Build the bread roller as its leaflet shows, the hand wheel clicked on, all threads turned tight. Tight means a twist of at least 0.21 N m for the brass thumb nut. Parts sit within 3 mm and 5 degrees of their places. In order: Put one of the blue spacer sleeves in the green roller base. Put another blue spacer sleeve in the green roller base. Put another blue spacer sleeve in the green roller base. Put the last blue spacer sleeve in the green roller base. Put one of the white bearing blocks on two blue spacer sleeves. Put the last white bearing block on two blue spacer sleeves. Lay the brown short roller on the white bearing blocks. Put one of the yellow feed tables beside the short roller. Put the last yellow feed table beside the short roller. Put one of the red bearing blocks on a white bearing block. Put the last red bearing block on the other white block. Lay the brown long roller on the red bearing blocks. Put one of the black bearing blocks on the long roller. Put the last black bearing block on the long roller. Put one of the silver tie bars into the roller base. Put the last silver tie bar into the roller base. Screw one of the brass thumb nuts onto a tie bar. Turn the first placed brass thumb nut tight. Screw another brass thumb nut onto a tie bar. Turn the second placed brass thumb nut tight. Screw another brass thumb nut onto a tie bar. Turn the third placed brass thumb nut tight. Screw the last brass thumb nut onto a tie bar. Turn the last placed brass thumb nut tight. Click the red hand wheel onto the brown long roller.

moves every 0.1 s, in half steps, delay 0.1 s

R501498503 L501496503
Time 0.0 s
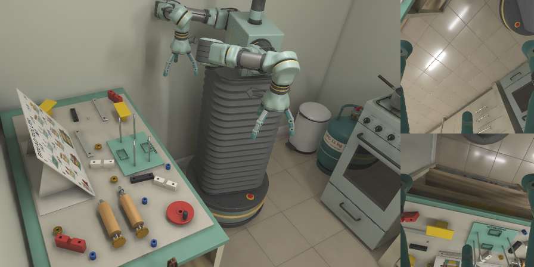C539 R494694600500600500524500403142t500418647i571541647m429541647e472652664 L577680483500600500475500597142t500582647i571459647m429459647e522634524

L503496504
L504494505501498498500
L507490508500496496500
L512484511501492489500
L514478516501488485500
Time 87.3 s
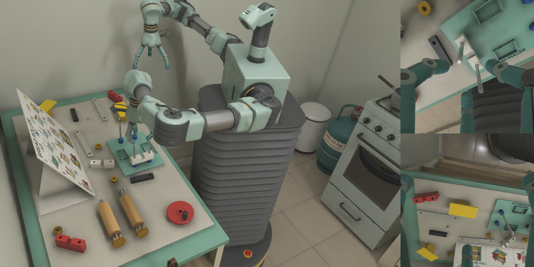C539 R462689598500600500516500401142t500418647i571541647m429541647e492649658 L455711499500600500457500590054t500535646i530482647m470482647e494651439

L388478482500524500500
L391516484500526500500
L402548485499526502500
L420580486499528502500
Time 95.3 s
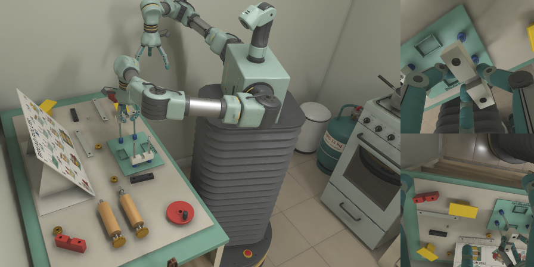C539 R462689598500600500516500401142t500418647i571541647m429541647e492649658 L445721535497600501451497587025t500522648i517489647m484489647e481658473

L501494498
hold
hold
hold
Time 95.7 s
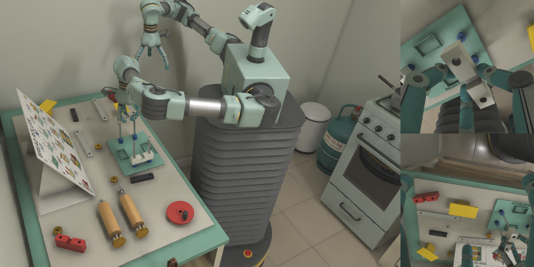C539 R462689598500600500516500401142t500418647i571541647m429541647e492649658 L445721535497600501451498587025t500522648i517489647m484489647e481658473

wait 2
L504498497
L505498498
L504498500
L502498501
L500498500
L500498496
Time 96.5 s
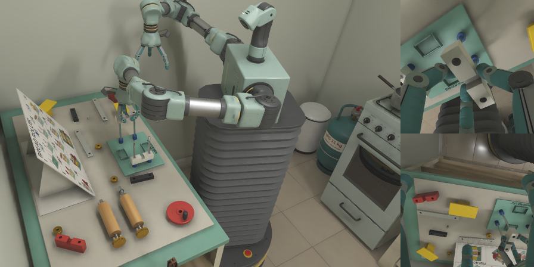C539 R462689598500600500516500401142t500418647i571541647m429541647e492649658 L445721535497600501451498587025t500522648i517489647m484489647e481658473

hold
L504498493
L505498496
L504498497
L503502499
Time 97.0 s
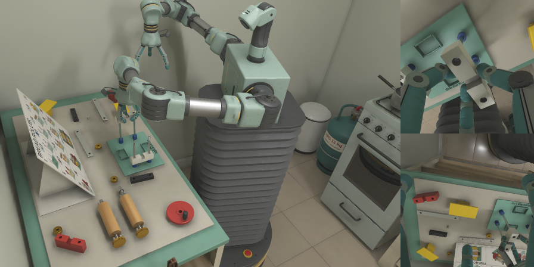C539 R462689598500600500516500401142t500418647i571541647m429541647e492649658 L445721535497600501451498587025t500522648i517489647m484490647e481658472

L503504499
L503504499
hold
hold
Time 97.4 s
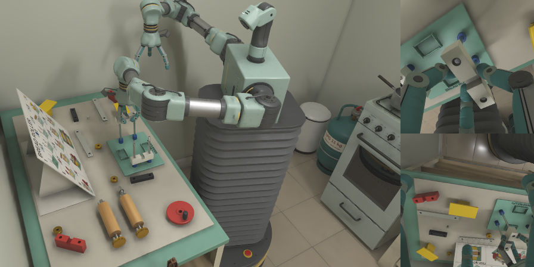C539 R462689598500600500516500401142t500418647i571541647m429541647e492649658 L445722535497600501451498587025t500522648i517489647m484490647e481658473

hold
L503520499
L503544499
L504568497
L504574497
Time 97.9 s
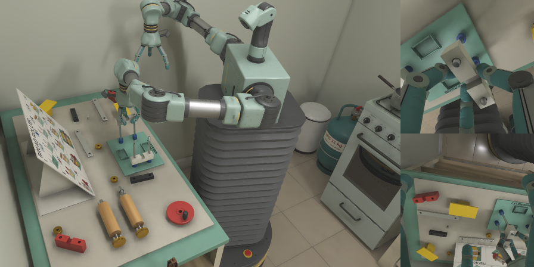C539 R462689598500600500516500401142t500418647i571541647m429541647e492649658 L445729535497600501451498587025t500522648i517489647m484490647e481663473

L504568497
L503554499
L503532499
L504514497
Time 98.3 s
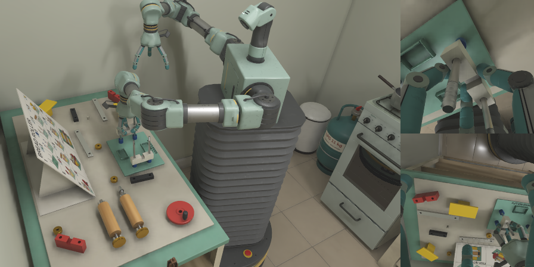C539 R462689598500600500516500401142t500418647i571541647m429541647e492649658 L445739535497600501451498587025t500522648i517489647m484490647e481670473

hold
hold
hold
hold
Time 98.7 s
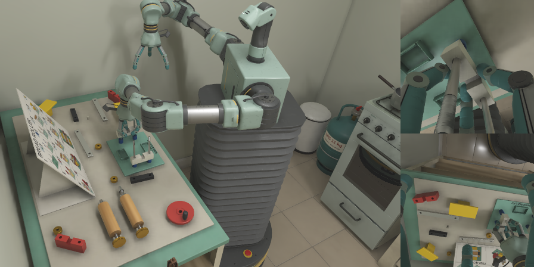C539 R462689598500600500516500401142t500418647i571541647m429541647e492649658 L445740535497600501451498587027t500524648i517488647m484488647e481670473

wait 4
Lt500498499i500501500m500501500
Lt500499500i499500500m501500500
Lt500501500i501499500m499499500
Lt500502500i502499500m498499500
Lt500503499i504499499m496499499
Lt500507499i507497500m492497500
Lt500513499i513493500m486493500
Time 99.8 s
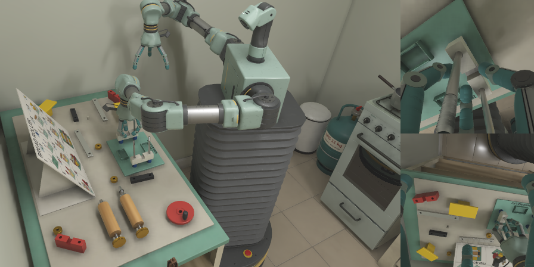C539 R462689598500600500516500401142t500418647i571541647m429541647e492649658 L445740535497600501451498587035t500527647i521487647m480487646e481670473

L503496499t500519499i519490500m481490500
Lt500516499i516492499m484491500
Lt500509500
Lt500503500m495498500
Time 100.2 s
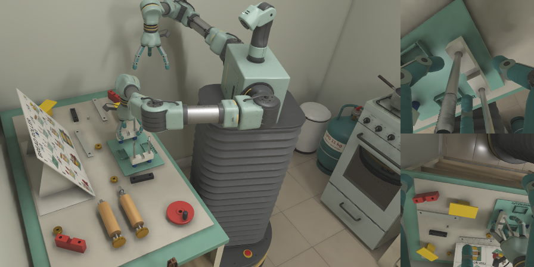C539 R462689598500600500516500401142t500418647i571541647m429541647e492649658 L445740535497600501451498587076t500547647i539477646m461477647e481670473

Li502499500
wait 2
L504484497
L504464497
L502436496
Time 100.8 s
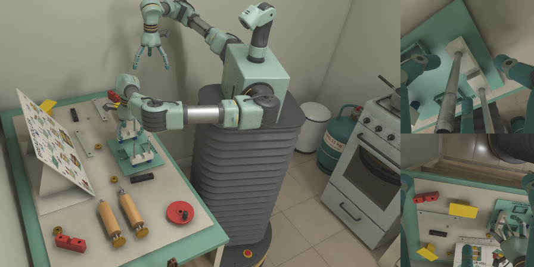C539 R462689598500600500516500401142t500418647i571541647m429541647e492649658 L445739535497600501451498587077t500547647i541477647m460477647e481668473

L503414499
L503398495500498500500
L503392486500496500500
L504404462501486498500
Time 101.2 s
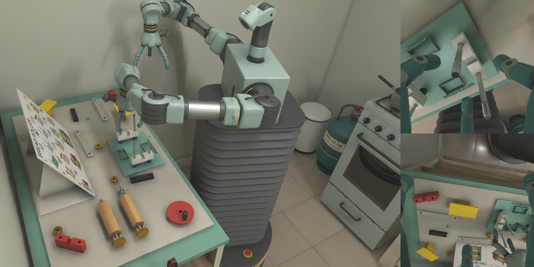C539 R462689598500600500516500401142t500418647i571541647m429541647e492649658 L445721534497600501450497587077t500547647i541477647m460477647e481657472

L505428426501472498500
L504454392501458498500
L503472376501452498500
L505480372501450498500e533500402
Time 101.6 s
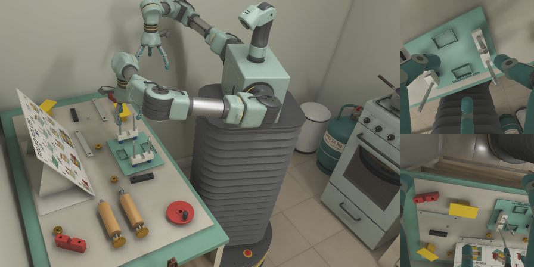C539 R462689598500600500516500401142t500418647i571541647m429541647e492649658 L445711518497600501433497574078t500547647i541477647m460477647e485651458

L505486372500450500500e534508407
L505488372500450500500
L505492372500450500500
L505492372501450498500
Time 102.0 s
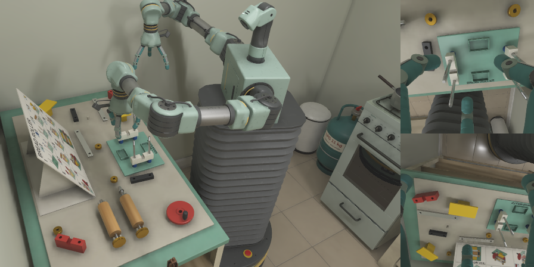C539 R462689598500600500516500401142t500418647i571541647m429541647e492649658 L446710498497600501415497553078t500547647i541477647m460477647e493652440

L505496372499448497500
L505500372499448497500
L505508372499448497500
L504518374500450500500
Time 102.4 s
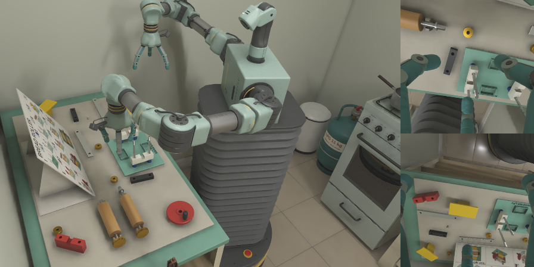C539 R462689598500600500516500401142t500418647i571541647m429541647e492649658 L446709475498600501403498523078t500547647i541477647m460477647e502653427

L505530377500450500500
L505540381500450500500
L504546383499448497500
L505552386499448497500
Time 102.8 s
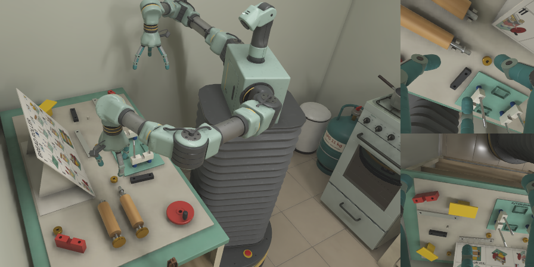C539 R462689598500600500516500401142t500418647i571541647m429541647e492649658 L447715453499600501400499492078t500547647i541477647m460477647e510658418

L504556387498450499500
L505560395500452500500
L503562403500456500500
L505560426500466500500
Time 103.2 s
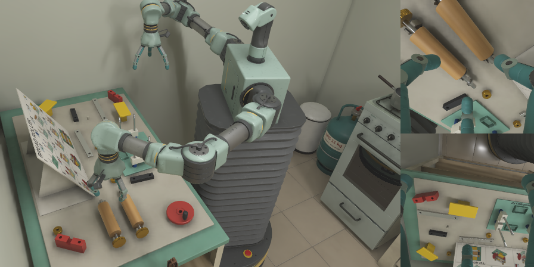C539 R462689598500600500516500401142t500418647i571541647m429541647e492649658 L447726433500600501408500461078t500547647i541477647m460477647e516664413

L504556457
L503540486
L501522498
hold
